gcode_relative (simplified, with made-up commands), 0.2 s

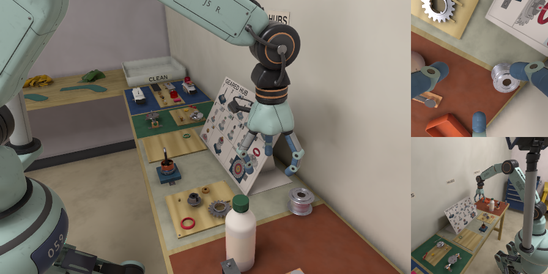R 544 46 149, 3 1 -100, 94 33 3, 76, tips 0 -47 147, 40 23 146, -40 23 147. Base. Camera 426 -438 490, -3 87 -48, 100 0 -6

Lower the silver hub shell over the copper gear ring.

G91 G1 X42.5 Y4.4 Z-31.7 A-0.1 B-0.4 C5.5 S76.7
